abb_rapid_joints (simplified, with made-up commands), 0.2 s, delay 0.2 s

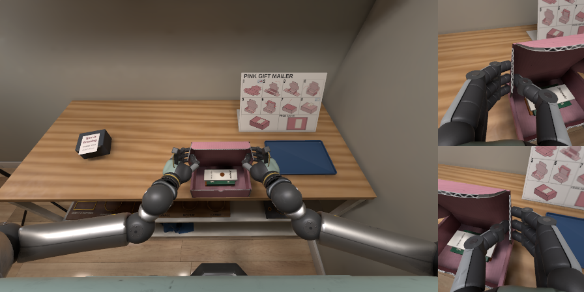R joints 19 50 -71 129 41 -48 115, 527 -125 175, 88 23 -41, 28 -96 8, 0, tips 0 -9 144, 23 8 148, 0 7 147, -23 6 146. L joints 30 48 -85 128 54 -52 112, 523 111 175, 89 -20 -41, -26 -96 -7, 0, tips 0 9 144, 23 -7 148, 0 -6 147, -23 -6 146. Torso joints 804. Base. Camera 129 0 725, 63 0 -78, 0 -100 0
T_ROB_R: MoveAbsJ [19.4,50.2,-70.8,129.1,41.1,-48.1,115.2], v10, fine, tool0;
T_ROB_R: g_MoveTo 0.0;
T_ROB_R: Set_thumb [0.0,-8.8,143.8];
T_ROB_R: Set_index [23.0,7.7,147.6];
T_ROB_R: Set_middle [0.0,6.7,146.6];
T_ROB_R: Set_ring [-23.0,5.8,145.6];
T_ROB_L: MoveAbsJ [29.6,47.6,-85.0,128.4,54.0,-51.5,111.9], v10, fine, tool0;
T_ROB_L: g_MoveTo 0.0;
T_ROB_L: Set_thumb [0.0,9.1,144.2];
T_ROB_L: Set_index [23.0,-7.1,147.6];
T_ROB_L: Set_middle [0.0,-6.4,146.7];
T_ROB_L: Set_ring [-23.0,-5.6,145.8];
Set_torso [803.7];
Set_base [0.0,0.0,0.0];

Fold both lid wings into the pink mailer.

T_ROB_R: MoveAbsJ [5.5,24.3,-66.5,120.4,74.2,-34.3,85.9], v600, fine, tool0;
T_ROB_R: Set_thumb [0.0,4.1,137.8];
T_ROB_R: Set_index [23.0,-5.3,141.6];
T_ROB_R: Set_middle [0.0,-1.7,143.4];
T_ROB_R: Set_ring [-23.0,0.8,143.6];
T_ROB_L: MoveAbsJ [10.8,22.1,-73.7,118.0,83.4,-34.8,84.2], v600, fine, tool0;
T_ROB_L: Set_thumb [0.0,-4.0,137.3];
T_ROB_L: Set_index [23.0,4.4,142.3];
T_ROB_L: Set_middle [0.0,2.0,143.3];
T_ROB_L: Set_ring [-23.0,1.7,143.0];
Set_torso [804.7];
Set_base [-0.1,0.0,0.0];
